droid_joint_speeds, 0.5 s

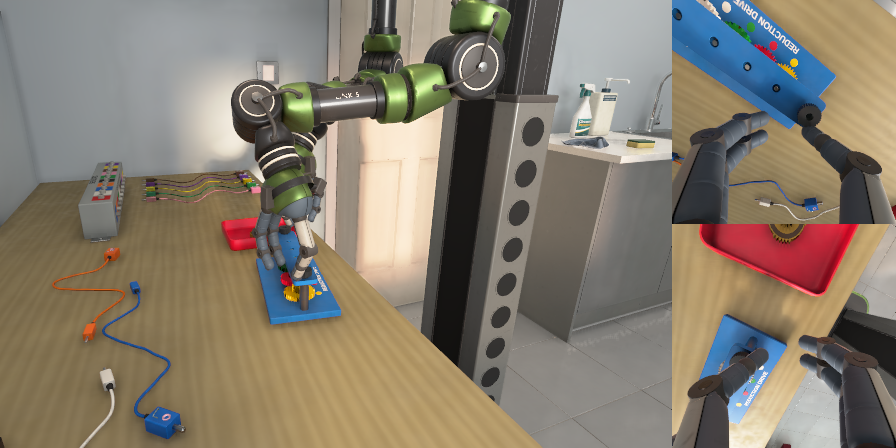R joints -40 -9 95 -11 -50 -163, 378 8 92, -5 -2 -100, -89 -45 5, 33, tips 0 -26 145, 12 24 147, -12 25 147. L joints -8 7 78 -32 -103 -61, 473 219 91, 2 -4 -100, -39 92 -5, 36, tips 0 28 146, 12 -24 147, -12 -25 147. Torso joints 835. Base. Camera 649 807 374, -38 -86 -33, -92 40 2

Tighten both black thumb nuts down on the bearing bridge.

[-0.04, 0.15, -0.14, -0.03, -0.01, 0.05, 0.73, 0.000, 0.000, 0.000, 0.000, 0.000, 0.000, 0.000, 0.000, 0.000, -0.10, -0.08, 0.10, 0.03, -0.07, 0.08, 0.75, 0.000, -0.003, 0.001, 0.000, 0.000, 0.000, 0.000, 0.000, 0.000, 0.000, 0.000, 0.000, 0.000]
